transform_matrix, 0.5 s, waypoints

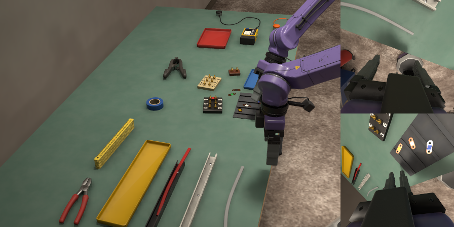R 564 21 79, 36 30 -88, -63 -62 -47, 17. L 540 340 111, 0 0 -100, 0 -100 0, 94. Camera 644 1345 880, 14 -83 -55, -99 -13 -5
right matrix: 0.690 -0.629 0.359 0.564 -0.723 -0.620 0.305 0.021 0.031 -0.470 -0.882 0.079; gripper: 0.017
left matrix: 1.000 0.000 -0.001 0.540 0.000 -1.000 0.000 0.340 -0.001 0.000 -1.000 0.111; gripper: 0.094

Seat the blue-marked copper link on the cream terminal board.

right matrix: 0.955 -0.156 0.253 0.557 -0.151 -0.988 -0.037 -0.064 0.256 -0.003 -0.967 0.094
left matrix: 1.000 0.000 0.000 0.540 0.000 -1.000 0.000 0.340 0.000 0.000 -1.000 0.111
